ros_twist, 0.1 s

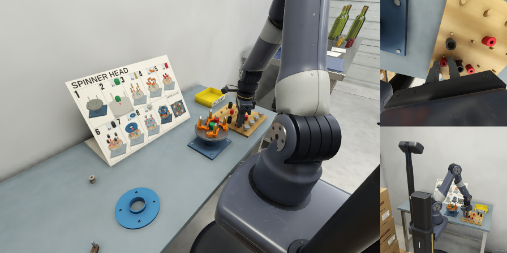R 310 -246 837, 0 0 -100, 58 -81 0, 23. Base. Camera 43 424 1314, 51 -62 -60, -76 -65 3

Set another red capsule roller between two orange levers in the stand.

twist: {linear: {x: -0.004, y: 0.000, z: -0.003}, angular: {x: 0.00, y: 0.00, z: 0.00}}
gripper: {position: 0.000}
cmd_vel: {linear: {x: 0.000, y: 0.000}, angular: {z: 0.00}}
